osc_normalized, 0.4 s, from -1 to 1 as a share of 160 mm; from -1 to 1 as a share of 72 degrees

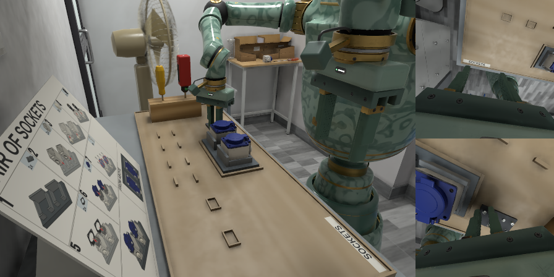R 441 -134 888, 1 0 -100, 62 -78 0, 17. L 409 340 1051, 0 -1 -100, 1 -100 1, 62. Base. Camera 699 623 1236, -26 -86 -44, -95 30 -2

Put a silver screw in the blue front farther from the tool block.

[-0.016, 0.003, -0.078, 0.000, 0.000, 0.000, 0.69, 0.000, 0.000, 0.000, 0.000, 0.000, 0.000, -0.13, 0.000, 0.000, 0.000]
